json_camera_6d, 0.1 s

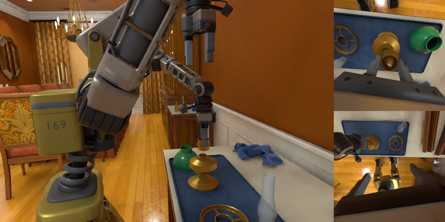R 90 -147 579, 3 98 18, 33 16 -93, 110. L 149 119 814, 4 98 18, 5 -19 98, 46. Base. Camera 1217, -4 -98 -18
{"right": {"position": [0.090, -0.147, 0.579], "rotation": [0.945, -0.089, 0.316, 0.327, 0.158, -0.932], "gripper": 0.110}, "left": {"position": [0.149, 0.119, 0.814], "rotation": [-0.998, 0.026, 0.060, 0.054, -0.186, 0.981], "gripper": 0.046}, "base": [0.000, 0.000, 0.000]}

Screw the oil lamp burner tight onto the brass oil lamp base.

{"right": {"position": [0.090, -0.148, 0.579], "rotation": [0.944, -0.090, 0.316, 0.327, 0.158, -0.932], "gripper": 0.110}, "left": {"position": [0.144, 0.127, 0.802], "rotation": [-1.000, 0.026, 0.016, 0.011, -0.182, 0.983], "gripper": 0.036}, "base": [0.000, 0.000, 0.000]}
